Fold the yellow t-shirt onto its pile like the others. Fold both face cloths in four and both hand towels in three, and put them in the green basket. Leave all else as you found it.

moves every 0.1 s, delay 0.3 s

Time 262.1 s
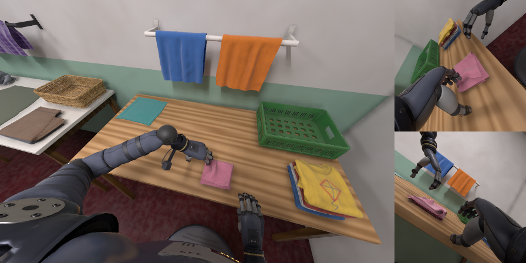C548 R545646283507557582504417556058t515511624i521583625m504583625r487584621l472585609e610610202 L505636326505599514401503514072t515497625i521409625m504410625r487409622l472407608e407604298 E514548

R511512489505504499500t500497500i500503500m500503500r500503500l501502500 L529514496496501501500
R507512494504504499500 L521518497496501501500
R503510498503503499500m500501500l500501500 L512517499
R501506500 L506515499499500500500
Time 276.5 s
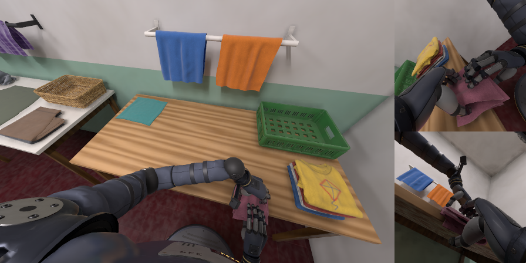C548 R552658282516514598503401514073t515503625i521591626m504591625r488592622l472593608e597621207 L556650293504600502404503527072t515497624i521409625m504409625r487409622l472407608e454618297 E514548

R500497499t500501500i500499500m500499500r500495500l500496500
R499498496t500506500i500497500m500499500 Li500501500
R499498495t500503500i500496500m500496500l500498500
R499498495t500503500i500496500m500495500r500496500l500497500 Lm500500501r500500499
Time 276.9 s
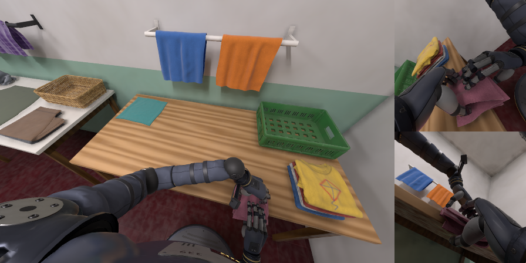C548 R553656283516514598503401514067t515506625i521588626m504587625r488588622l472589609e598621207 L556650293504600502404503527073t515497624i521409625m504409625r487409622l472407608e454618297 E514548

R499498495t500503500i500496500m500495500
R499498495i500495500m500495500r500495500l500495500
R499498496t500503500i500495500m500495500
R500498496t500503500i500495500m500495500r500495500l500496500 Lt500500499r500500501
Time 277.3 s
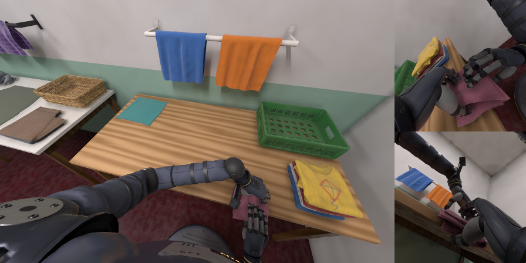C548 R552655280516514598503401514059t515510625i521584626m504584625r488583622l472584609e599620206 L556650293504600502404503527073t515497624i521409625m504409626r487409621l472407608e454618297 E514548

R500499497t500503500i500495500m500496500l500497500 Lt500499500
R500499498t500504500i500497500 Lm500500499
Rt500500499i500499500m500499500r500498500l500498500
Rt500504499i500497499m500498499r500494500l500494500
